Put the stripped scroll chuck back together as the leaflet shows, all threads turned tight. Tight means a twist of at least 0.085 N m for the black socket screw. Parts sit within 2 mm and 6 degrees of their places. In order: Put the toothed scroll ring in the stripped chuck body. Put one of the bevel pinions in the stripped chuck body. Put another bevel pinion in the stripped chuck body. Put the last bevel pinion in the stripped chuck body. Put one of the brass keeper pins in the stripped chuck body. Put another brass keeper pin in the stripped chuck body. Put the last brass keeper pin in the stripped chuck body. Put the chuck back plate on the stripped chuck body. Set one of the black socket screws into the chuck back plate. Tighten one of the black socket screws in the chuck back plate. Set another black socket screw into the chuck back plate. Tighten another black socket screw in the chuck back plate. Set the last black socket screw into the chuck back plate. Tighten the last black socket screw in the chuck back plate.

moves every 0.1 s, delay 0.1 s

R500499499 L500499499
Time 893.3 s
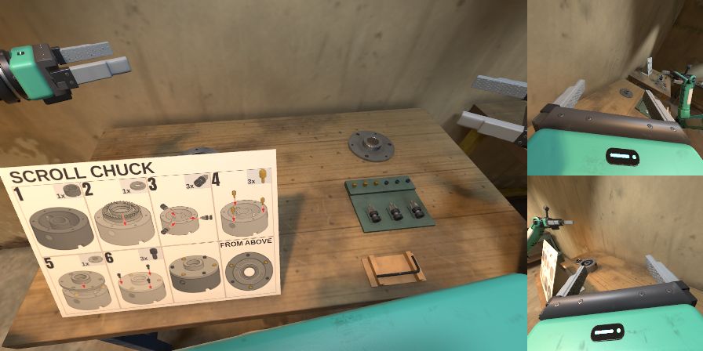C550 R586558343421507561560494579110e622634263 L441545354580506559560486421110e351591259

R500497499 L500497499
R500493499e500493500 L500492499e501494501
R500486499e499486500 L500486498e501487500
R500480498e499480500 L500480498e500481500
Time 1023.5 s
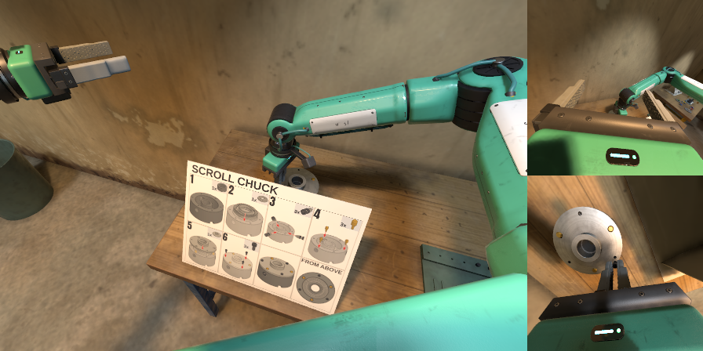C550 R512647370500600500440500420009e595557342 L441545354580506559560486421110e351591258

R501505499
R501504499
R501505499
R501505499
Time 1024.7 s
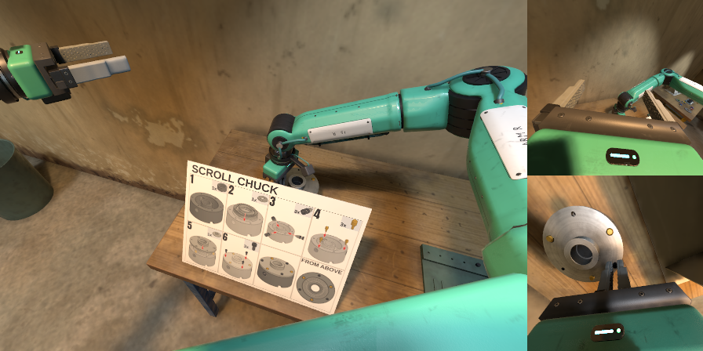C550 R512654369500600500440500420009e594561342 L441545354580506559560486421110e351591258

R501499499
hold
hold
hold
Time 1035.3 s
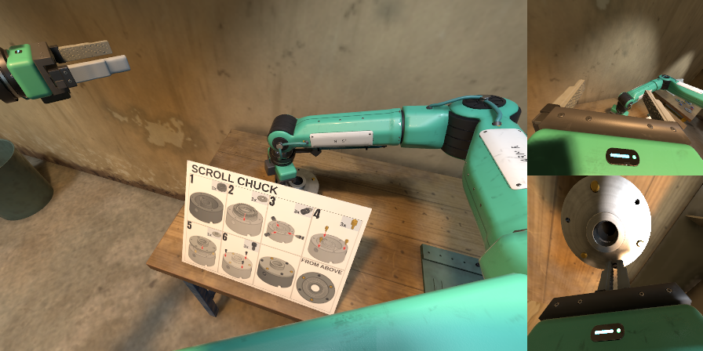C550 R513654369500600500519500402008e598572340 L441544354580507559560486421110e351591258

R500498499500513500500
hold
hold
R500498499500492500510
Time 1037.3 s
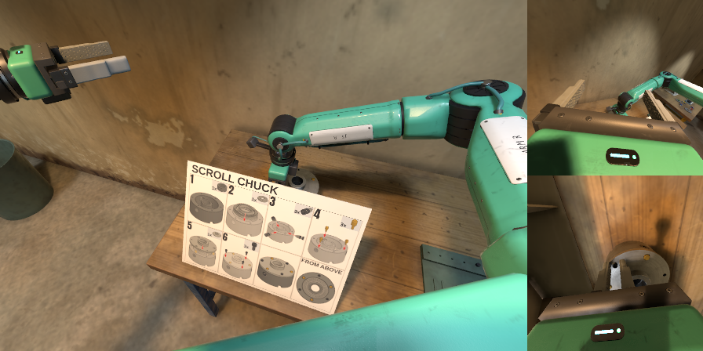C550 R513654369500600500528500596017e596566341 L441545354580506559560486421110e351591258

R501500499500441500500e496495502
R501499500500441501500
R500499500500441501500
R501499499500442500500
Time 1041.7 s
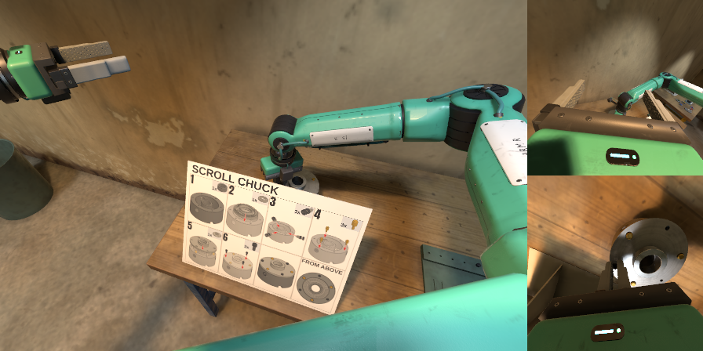C550 R513654369499600500594501535009e597568340 L441545354580506559560486421110e351591258

R502498498500559499500
R502498498500559499500e499503500
R502498498499559500500
R501498498499559500500
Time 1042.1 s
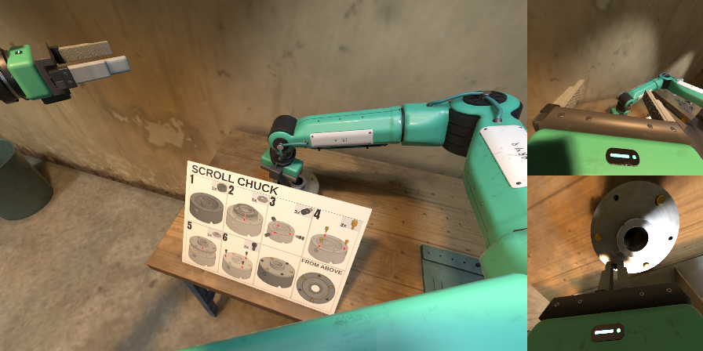C550 R513654369500600501581500441009e597570340 L441545354580506559560486421110e351591258

R501498498500559499500
R501498498500555499500e498504500
R501498499500535500500
hold
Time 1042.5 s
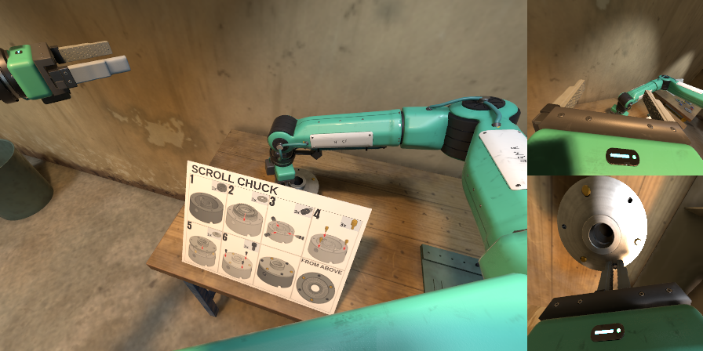C550 R513655369500600500509500400009e598572339 L441545354580507559560486421110e351591258

R501498499500502500500
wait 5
R501497499
hold
hold
R500497499500492500510
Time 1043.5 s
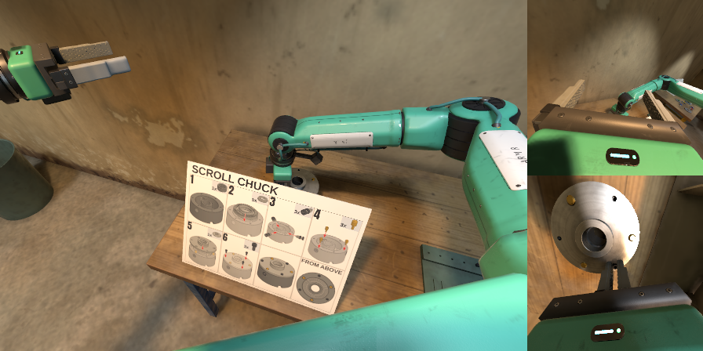C550 R513655369500600500498500400009e598573339 L441545354580506559560486421110e351591258

R500497499500482500508
R501497499500465500500
R501500499500450500500
R501500499500442501500e498493502
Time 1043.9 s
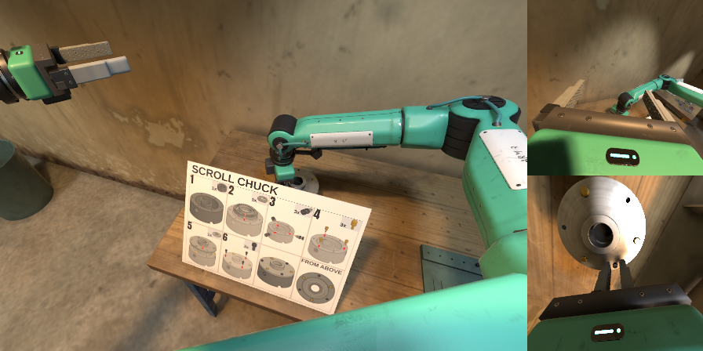C550 R513654369500600500517500401017e598572340 L441545354580506559560486421110e351591258

R501499499500441501500
R501499499500441500500
R500499499500441500500
R500499499500441500500
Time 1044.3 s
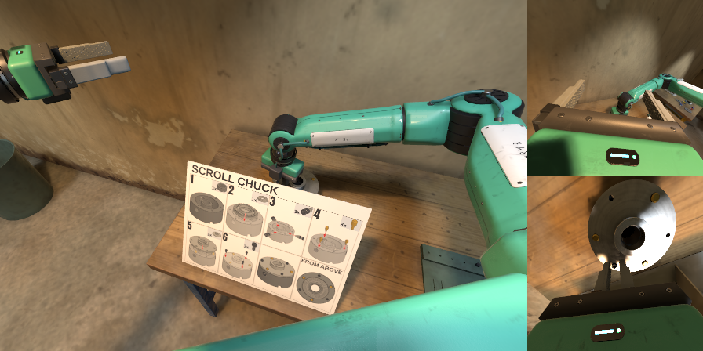C550 R513654369500600500590500456017e597569340 L441545354580506559560486421110e351591258

R501499499500441500500e497494502
R501500499500441500500
R501499499500441501500
R501499499500441501500
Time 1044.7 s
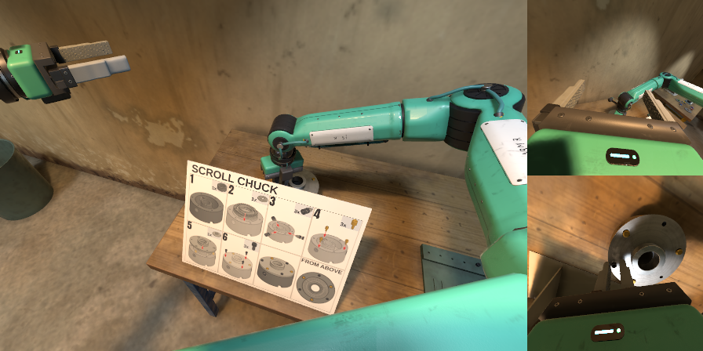C550 R513654369501600500592499540017e596567341 L441544354580506559560486421110e351591258

R501499499500441501500e496495502
R500499499500441500500
R500499499500441500500
R500499499500441500500
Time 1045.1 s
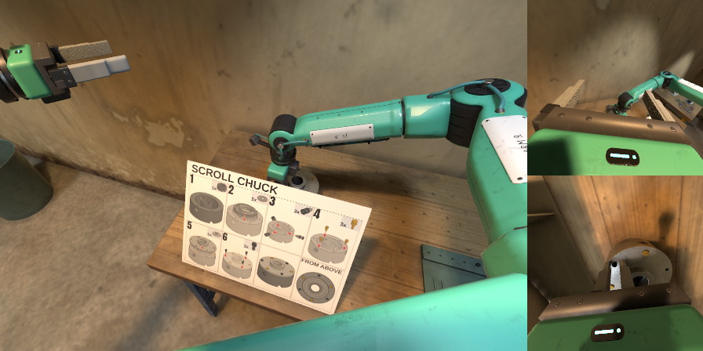C550 R513654369500600500528500596017e596565341 L441544354580506559560486421110e351591258

R501499500500441501500e498496501
R501499499500441501500
R501499499500441500500
R501500499500441500500
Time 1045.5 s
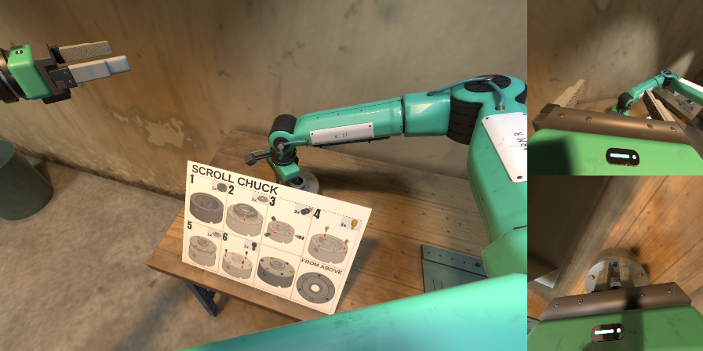C550 R513654369500600500445499583017e596564341 L441545354580506559560486421110e351591258

R501499499500441500500e495497502
R501499499500441500500
R500499499500441500500
R501499499500442500500
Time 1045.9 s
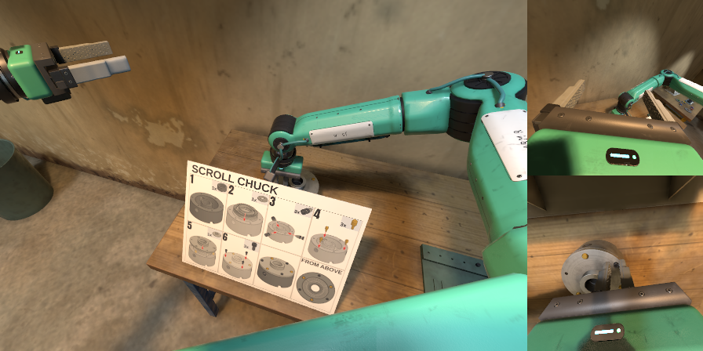C550 R513654369500600500402500522017e595562342 L441545354580506559560486421110e351591258

R501499499500441500500e495496502
R501499499500441500500
R500499499500445500500
R501499499499465500500
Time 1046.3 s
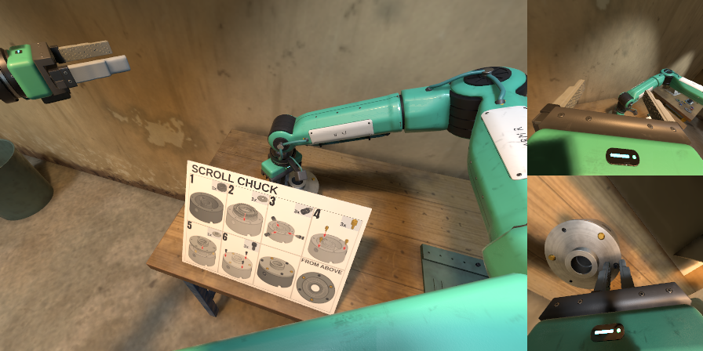C550 R513654369500600501427501432017e594561342 L441544354580506559560486421110e351591258

R501499499500487500500
hold
hold
hold
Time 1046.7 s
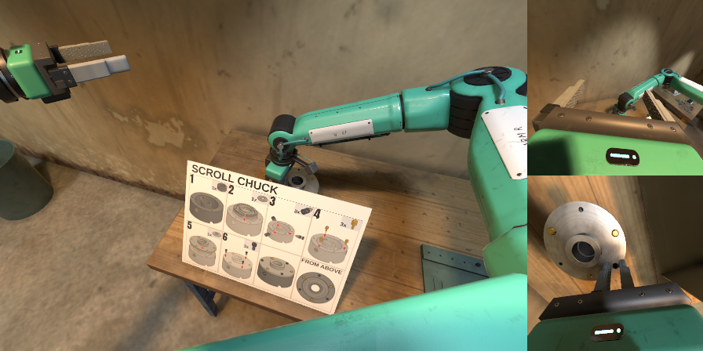C550 R513654369500600500452500412017e594561342 L441544354580506559560486421110e351591258

hold
R501500500
hold
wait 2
R500500499500508500483
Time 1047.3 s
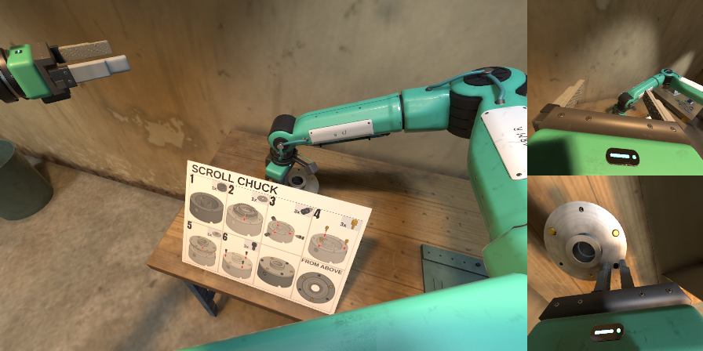C550 R513654369500600500451501413017e594561342 L441544354580506559560486421110e351591258

R500500499500518500500
R501499499500535500500
R501499500500550500500e500500500
R501499500500557500500
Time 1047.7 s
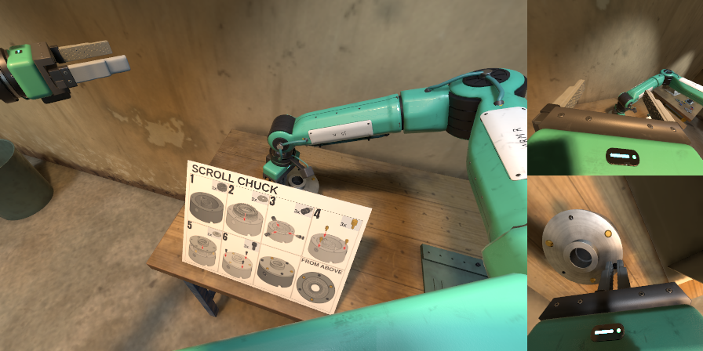C550 R513654369500600500429500429008e594562342 L441544354580506559560486421110e351591258

R502499500500559500500
R502499500500560500500
R502499500500560499500
R502499500501559499500e499503500
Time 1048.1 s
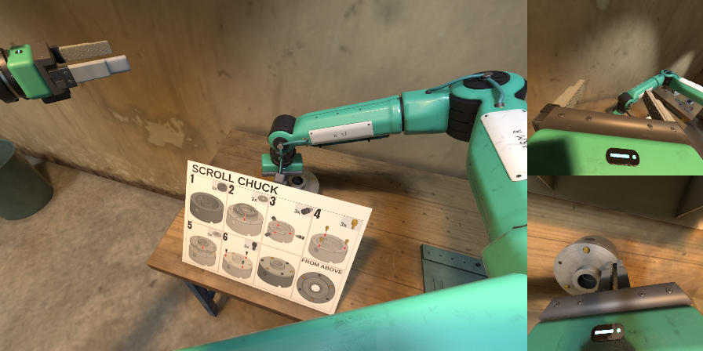C550 R513654369500600500400500507008e595563342 L441545354580506559560486421110e351591258

R502499500501559499500
R503499500500559499500
R503499500500559500500e500502500
R503499500500559499500
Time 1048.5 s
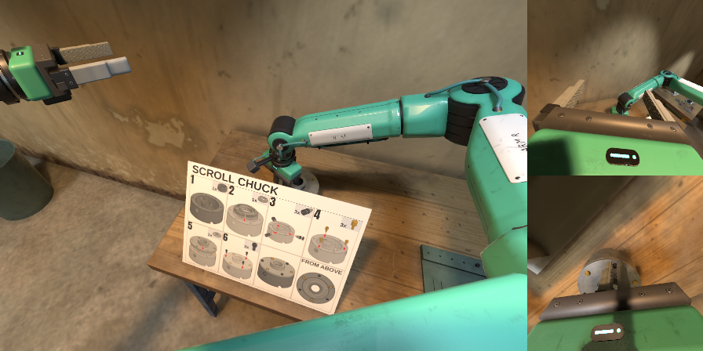C550 R513655369500600500441500580008e595565342 L441545354580506559560486421110e351591258

R503499500500559499500
R503499500500559499500
R503499499500559499500
R503499499500560499500
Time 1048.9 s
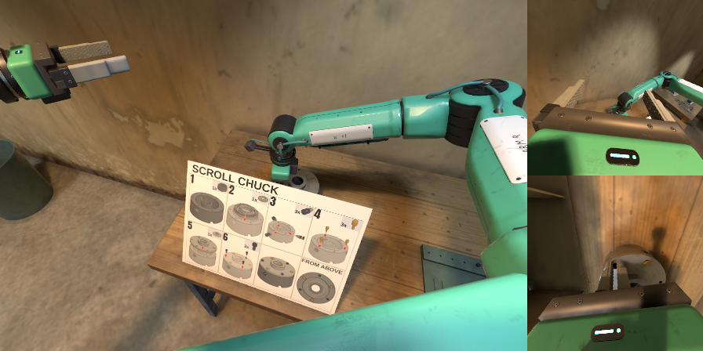C550 R513654369500600500523500597008e596566341 L441545354580506559560486421110e351591258

R503499499500559499500e499503500
R503499499500559499500
R503498499500559499500
R503498498500559499500
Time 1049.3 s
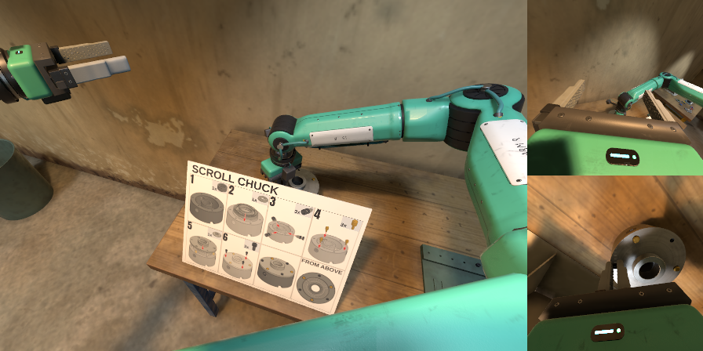C550 R513655369499600500589501545008e597568341 L441545354580506559560486421110e351591258

R503498498500559499500e499503500
R502498498500559499500
R502498498499559499500
R502498498499560499500
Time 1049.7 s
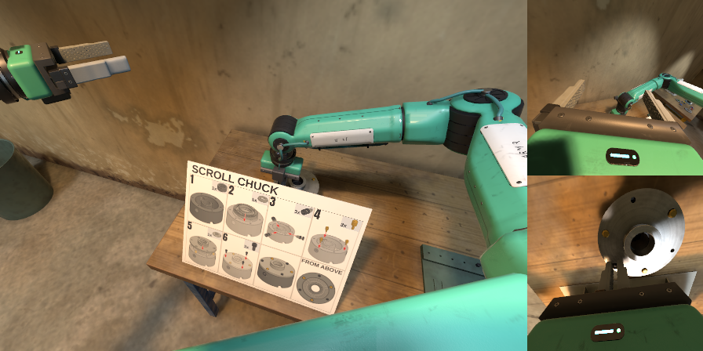C550 R513655369500600501592501461008e597569340 L441545354580506559560486421110e351591258

R502498498500560500500e498505500
R501498499500559500500
R501498499500554500500
R501498499500535500500
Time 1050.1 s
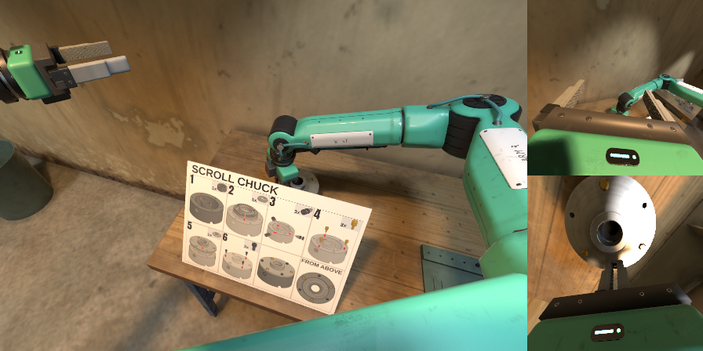C550 R513655369500600500529500404008e598572340 L441545354580506559560486421110e351591258

hold
R501498499500502500500
hold
R501498499500499500510
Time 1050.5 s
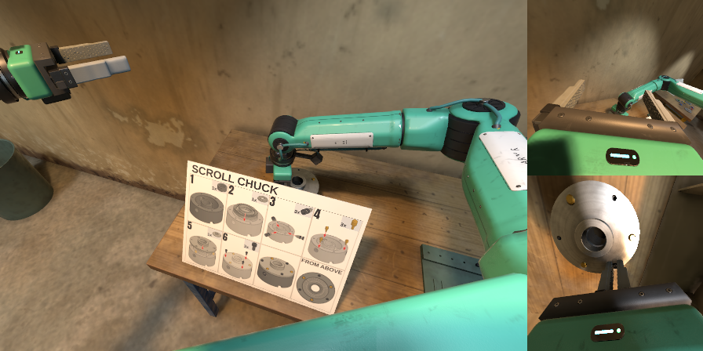C550 R513655369500600500498500400008e598573339 L441545354580506559560486421110e351591258

R501498499500492500509
R501498499500482500500
R501499499500466500500e497495502
R501500499500452500500
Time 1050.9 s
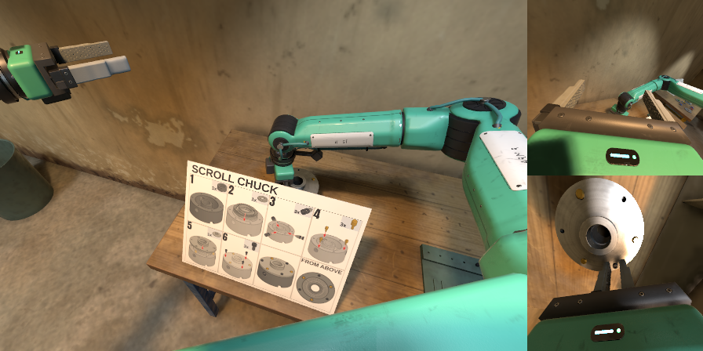C550 R513654369500600500517500401017e598573339 L441545354580506559560486421110e351591258

R500499499500446500500
R500499499500444500500e497495502
R501499499500444500500
R501500499500444500500
